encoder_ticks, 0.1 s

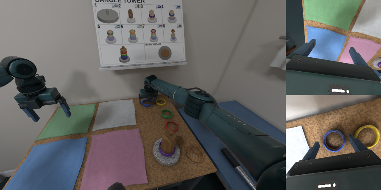R joints 77 10 -80 31 -110 64 -157, 705 -174 829, 34 1 -94, 1 -100 0, 95. L joints 94 51 -86 90 92 -97 39, 502 284 981, 0 0 -100, 0 -100 0, 110. Torso joints 362. Base. Head -12 35. Camera 116 -18 1308, 80 -17 -57, -21 -98 0
2919,2161,1135,2401,792,2777,256,95,3114,2631,1070,3077,3099,946,2497,110,362,0,0,2048,1912,2445

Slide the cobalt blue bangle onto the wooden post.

2916,2144,1137,2363,796,2766,236,95,3114,2631,1070,3077,3099,946,2497,110,362,0,0,2048,1913,2446
